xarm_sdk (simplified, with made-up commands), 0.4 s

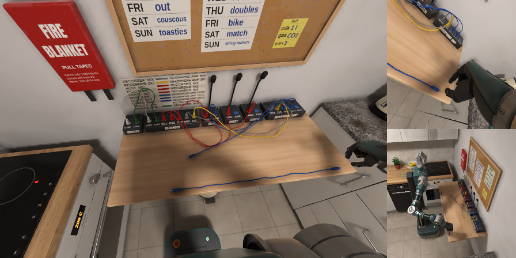R 298 -664 1014, 2 -16 -99, 100 -6 3, 6, tips 16 32 124, 16 62 125, 7 43 74, -10 40 66, -22 39 60. Base. Head -7 52. Camera 125 -16 1527, 62 -7 -78, -12 -99 0
arm.set_servo_cartesian([297.9, -663.5, 1013.6, 178.2, 8.9, 86.5])
arm.set_gripper_position(51)
arm.move_thumb(15.5, 32.0, 124.0)
arm.move_index(15.8, 62.1, 125.4)
arm.move_middle(6.6, 43.4, 74.1)
arm.move_ring(-10.1, 40.4, 66.4)
arm.move_little(-21.7, 38.7, 59.9)
base.move(0.0, 0.0, 0.0)
head.move(-6.9, 51.6)

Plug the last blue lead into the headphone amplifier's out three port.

arm.set_servo_cartesian([287.4, -664.4, 982.3, 179.8, 10.7, 89.8])
arm.set_gripper_position(50)
arm.move_thumb(15.4, 32.0, 124.0)
arm.move_index(15.7, 62.0, 125.3)
arm.move_middle(6.5, 43.4, 74.3)
arm.move_ring(-10.2, 40.7, 65.9)
arm.move_little(-21.5, 38.6, 60.0)
base.move(0.2, 0.0, 0.0)
